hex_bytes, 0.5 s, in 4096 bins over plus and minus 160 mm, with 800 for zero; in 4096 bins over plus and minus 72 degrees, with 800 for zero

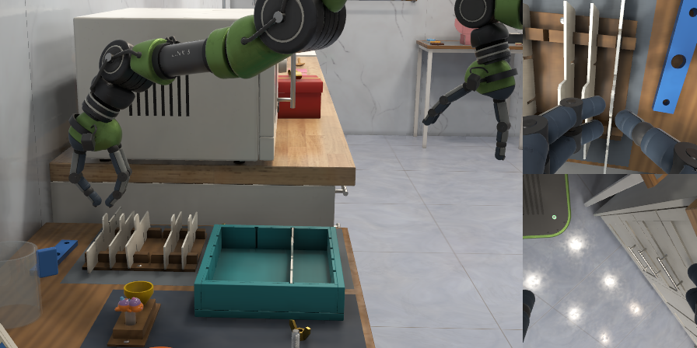R 386 279 1362, -28 94 19, -77 -34 54, 126, tips 0 -75 146, 12 74 147, -12 74 147. L -274 369 1237, 8 100 -1, -100 8 4, 9, tips 0 13 145, 12 -13 146, -12 -12 146. Base. Camera 470, 0 25 97, 100 -1 0

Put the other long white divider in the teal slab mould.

8008008008008008000008008008008008008008008008007F880C8C68077F9800EEA800800800800800800800800800800800800
